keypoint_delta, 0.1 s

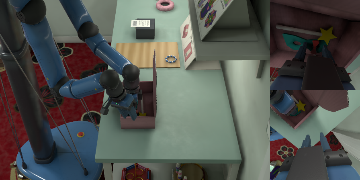R -59 1119 1102, 30 95 8, 83 -22 -51, 35. L -52 1248 1265, 0 100 0, 0 0 -100, 55. Base. Camera 1279, -2 66 75, 100 3 0

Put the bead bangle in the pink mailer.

R500500500 L500499500500501466500501534 B500500500
